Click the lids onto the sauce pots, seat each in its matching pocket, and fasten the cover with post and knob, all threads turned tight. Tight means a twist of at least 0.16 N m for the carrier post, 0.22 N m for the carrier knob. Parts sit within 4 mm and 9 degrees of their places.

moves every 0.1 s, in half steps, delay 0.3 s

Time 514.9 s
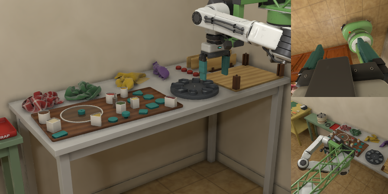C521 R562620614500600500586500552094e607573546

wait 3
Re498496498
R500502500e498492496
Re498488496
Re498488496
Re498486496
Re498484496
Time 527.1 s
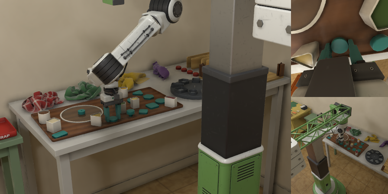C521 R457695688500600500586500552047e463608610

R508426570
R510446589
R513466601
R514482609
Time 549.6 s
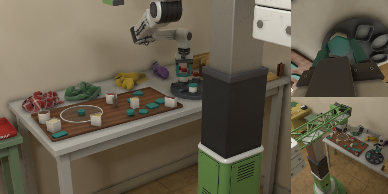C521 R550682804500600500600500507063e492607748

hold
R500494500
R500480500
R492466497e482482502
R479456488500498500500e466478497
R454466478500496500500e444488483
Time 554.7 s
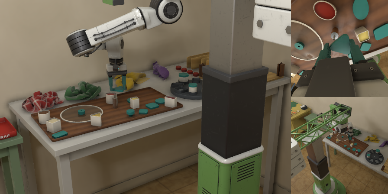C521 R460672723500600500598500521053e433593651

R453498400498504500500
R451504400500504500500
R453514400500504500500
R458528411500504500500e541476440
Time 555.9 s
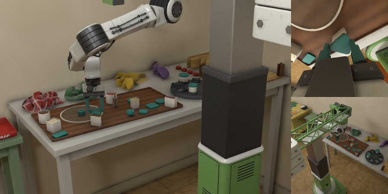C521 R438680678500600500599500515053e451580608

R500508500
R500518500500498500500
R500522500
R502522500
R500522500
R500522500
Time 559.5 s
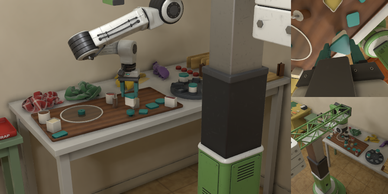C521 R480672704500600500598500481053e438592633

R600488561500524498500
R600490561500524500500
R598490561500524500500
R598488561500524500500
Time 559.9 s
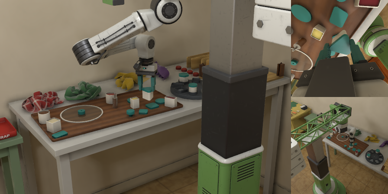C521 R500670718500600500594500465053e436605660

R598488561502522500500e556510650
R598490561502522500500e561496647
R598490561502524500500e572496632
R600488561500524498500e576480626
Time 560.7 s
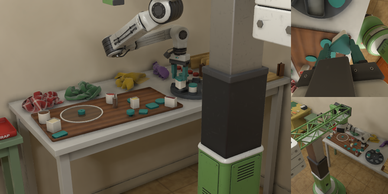C521 R542665744500600499576500435053e460614720

R594496562500522498500
R590506560502522500500
R568534546502516500500
R545558530502512500500
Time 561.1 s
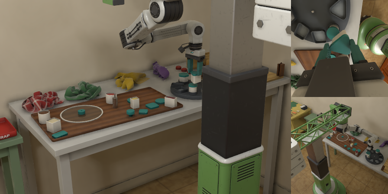C521 R562663756500600500564500423053e479610739

R520560516
R507542507
R500520502
R498506500
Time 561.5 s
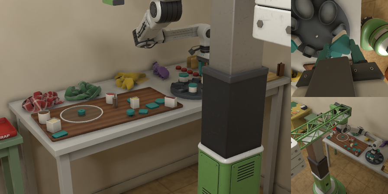C521 R576671765500600500555500417053e495611746

hold
hold
hold
R500506500
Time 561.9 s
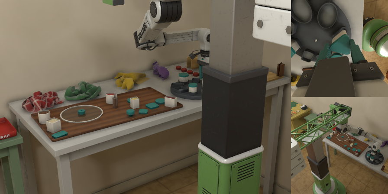C521 R576675765500600500555500417053e496613745

R500514502
R500522500e502504498
R500524500e502504498
R500522500
R500518500
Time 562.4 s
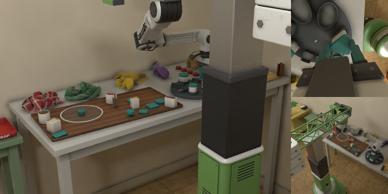C521 R576677765500600500555500417053e496613745

hold
hold
hold
hold
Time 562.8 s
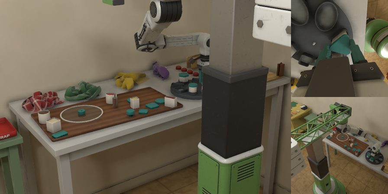C521 R576682765500600500555500417053e496615744

R500502500500500500510
R502502500500500500509
hold
hold
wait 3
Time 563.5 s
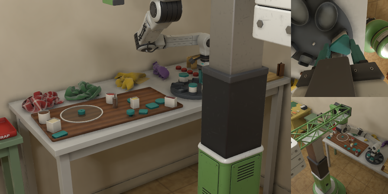C521 R576682765500600500555500417059e496615744

hold
Re499512492
Re504536474
Re508554459
Re514560455
Re516558454
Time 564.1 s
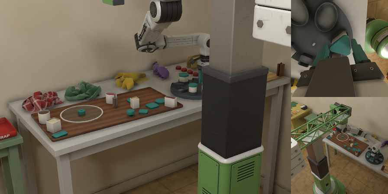C521 R576682765500600500555500417062e496616743

Re520554454
Re524548454
Re528546455
Re530542455
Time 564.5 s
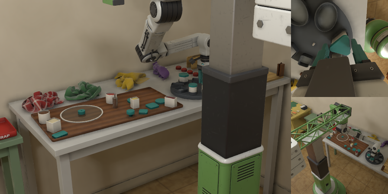C521 R576682765500600500555500417062e499628734

Re525532464
hold
hold
hold
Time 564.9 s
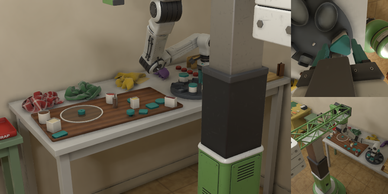C521 R576682765500600500555500417062e505637725

R500486500
R496472496
R479462486e475490508
R457462472e446484507
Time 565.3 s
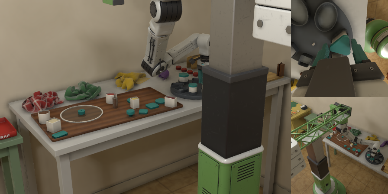C521 R576682765500600500555500417062e506639723

R432476456e415480494
R413492444498502500460e394476479
R404502438498502500460e381466475
R404504436498500500460e377452475
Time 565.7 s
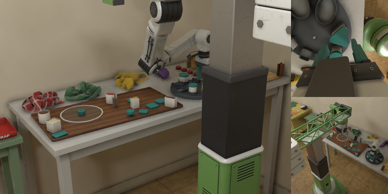C521 R572675762500600501555501417062e500637724

R402504435498500500500e379440473
R402502435e389450454
R402502435e403464428
R404502434498500500460
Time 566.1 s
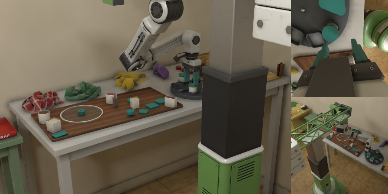C521 R553675750500600501555501416062e477630719

R402504437498502500468
R402504437
R404502436
R406502436e439448383
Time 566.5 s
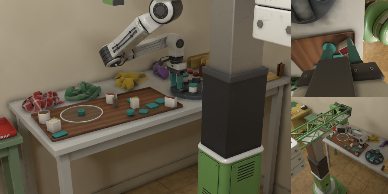C521 R532675737500600501554500416037e455621705

R404502438e449444376
R404502438
R404502438
R404502436
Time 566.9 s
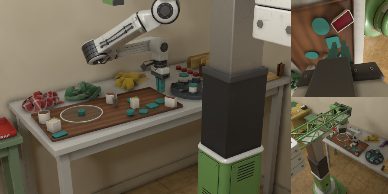C521 R512676724501600500554500416014e440611682

R404502436500502500500
R404502438
R406502438e509420401
R404502438e529446393
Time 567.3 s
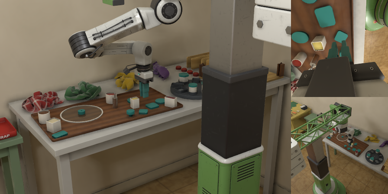C521 R492677710500600500554500416014e432595657

R404502436e535452400
R404504438e529444423
R404502438e525440442
R404502438500502502500e528454449
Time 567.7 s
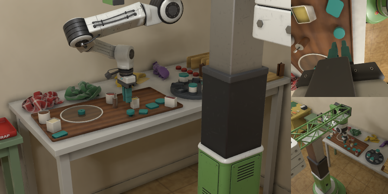C521 R474677699500600500553500415014e434579634

R404502436e539478438
R406502438e539490442
R406504438e536498451
R404504438e529504465
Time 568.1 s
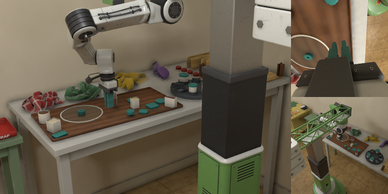C521 R451678684500600500553500415014e440568620

R404506438500502500500e533524463
R406508438e529532469
R408514438e517530484
R408520440
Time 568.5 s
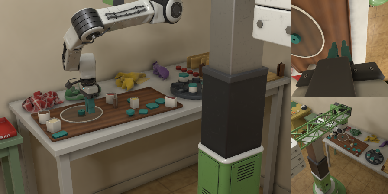C521 R431679671500600500553500415014e448567610

R417534447
R432542456
R459540474
R481532490
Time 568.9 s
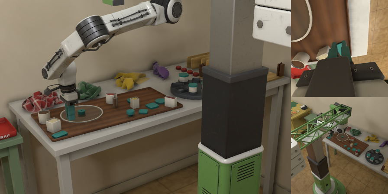C521 R411681658500600500552500415014e452573606

R494518499
hold
hold
hold
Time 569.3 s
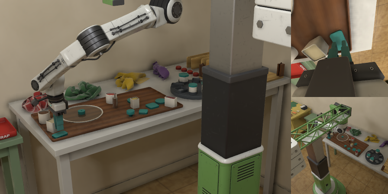C521 R401689652500600500552500414014e451582608

R502510500
R502520500
R502524500e497512508
R500520500
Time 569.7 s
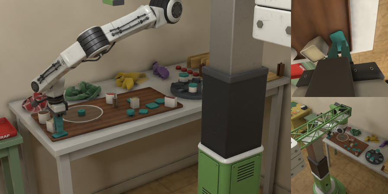C521 R401690652500600500552500414014e451583608

R500512500
R500500500
hold
hold
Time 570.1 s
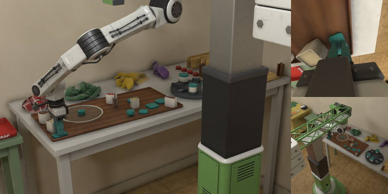C521 R401694651500600500552500414014e451585610

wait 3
R502500502
R504502502
R508504503
R510504505
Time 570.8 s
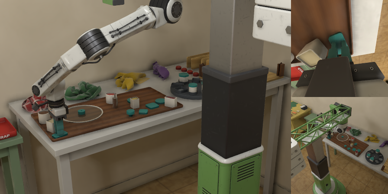C521 R401694651500600500552500414014e451585610

R513504507
R513504507
R511504507
R509504505e506510497
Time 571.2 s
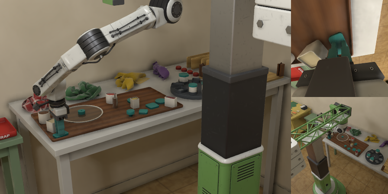C521 R402694652500600500552500414014e451585609

R506504503e508512495
hold
R502500502
R502494502500500500535e509506493
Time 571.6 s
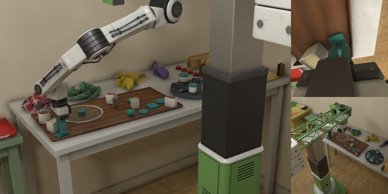C521 R404694653500600500552500414014e452585609

R502490500
R500488498
R500492500
hold
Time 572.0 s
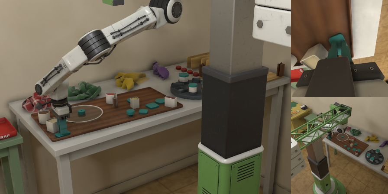C521 R404694654500600500552500414014e453586608

hold
hold
hold
hold
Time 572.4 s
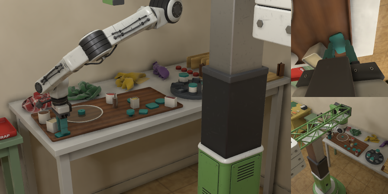C521 R404693653500600500552500414036e453586607

hold
R500486500
R500472500
R500462500500494500500
R500462500500488500500
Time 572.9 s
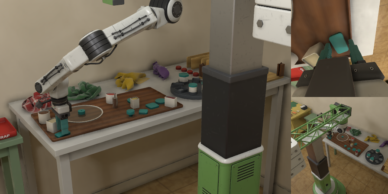C521 R404693653500600500552500414049e453585607

R500472500500478500500
R500484500500470500500
R500496500500464498500e496496502
R500500500500462500525
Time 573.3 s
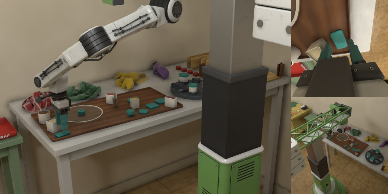C521 R404687653500600500554500416049e454581605

R500502500500460500500
R500502500500460500500
R498502500500460500500
R498502500500460500500
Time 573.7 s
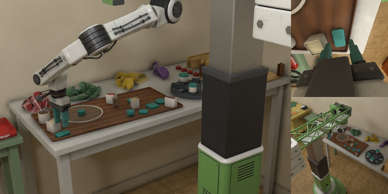C521 R404684653500600500574500433049e454580605

R500504500500460500500e498500502
R500504500500460500500
R500506500500462500500
R502506498500460500500
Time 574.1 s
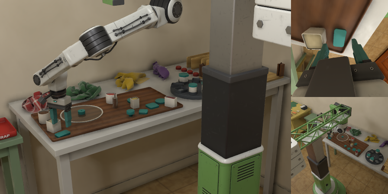C521 R404684653500600500590500457069e454581605

R502508496500460498500
R500510496498460498500
R500510500498460498500
R500504502500460498500e496502504
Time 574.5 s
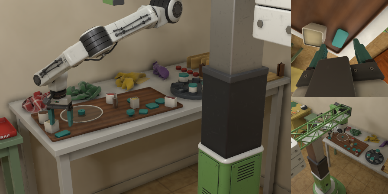C521 R404685654499600501598501481073e455582605

R500504500500460500500
R500506500500460500500
R500506502500460500500
R500506500500460500500
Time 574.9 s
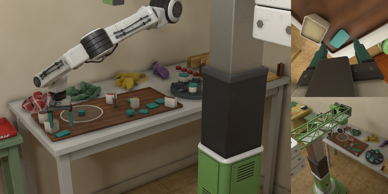C521 R404686653500600500599500514074e455583605

R500508500500462500500
R500510498500462500500e498506504
R500512500500462500500
R500514500500466500500
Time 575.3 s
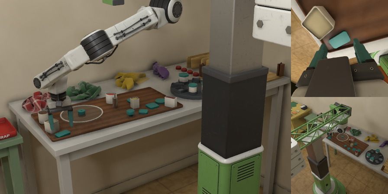C521 R404688653500600500590500543074e455585605

R500518502500476500500
R498516500500486500500
R500510500
hold
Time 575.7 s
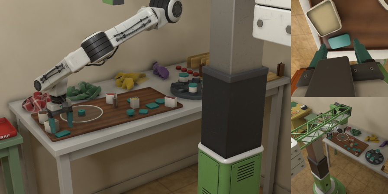C521 R404691653500600500576500565074e455587606

R500498500500500500500
R500498500
hold
R502504500
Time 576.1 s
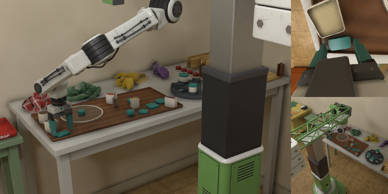C521 R403693653500600500571500570074e455589607

R500512500
R500516500
R500516500
R500512498500500500479
hold
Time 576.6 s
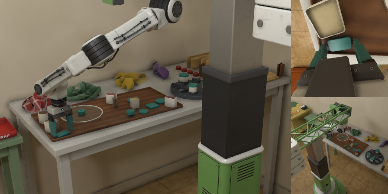C521 R403694653500600500571500570074e455590607

R502502500
hold
hold
hold
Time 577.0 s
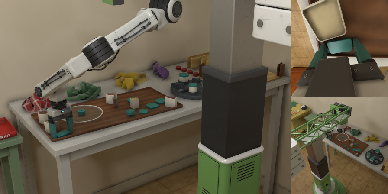C521 R403696653500600500571500570073e455592608

hold
hold
R506488503500502500500
R515478511500504500500
R540472524500512500500e499470488
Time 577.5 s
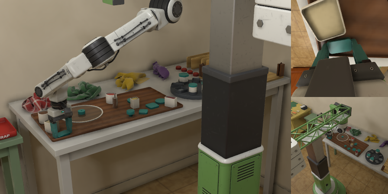C521 R404697653500600500571500570063e455592608

R566472540500520500500
R585474551500526500500
R593478556500530500500
R596482560500530498500
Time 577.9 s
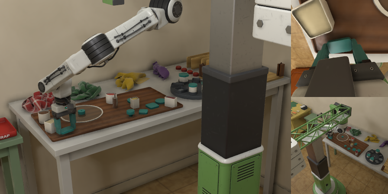C521 R409692657500600500576500566063e455588606

R596484560500530498500e487488509
R598486559500530500500e483492514
R598486559500532500500e480502522
R598488559500532498500e476510528
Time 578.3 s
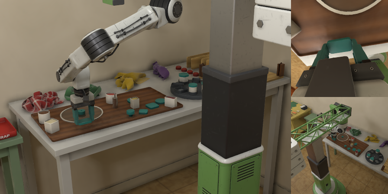C521 R429688669500600500588500548063e456584604

R598488559500530498500e473516535
R598488559500530500500e470524545
R598488559500530500500
R598486559500530500500
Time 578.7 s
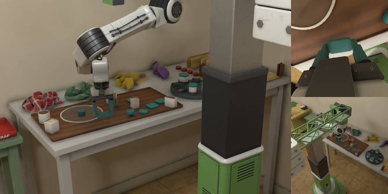C521 R449685681500600500596500527063e451584609

R598486559500530498500
R598488559500530498500
R598488559500530500500
R598486559500532500500
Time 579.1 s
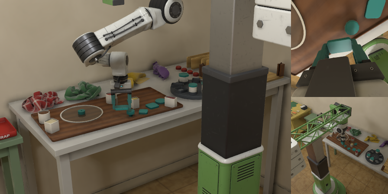C521 R470682694500600500600500505063e445590620

R598488559500532500500
R598488559500530500500
R600488559500530500500
R598492559500530500500
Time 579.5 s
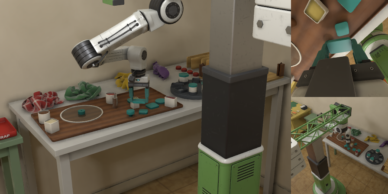C521 R491680706500600500598500482063e440602640

R596494558500530500500
R591498554502528500500
R581506549502526500500
R557512535500518500500
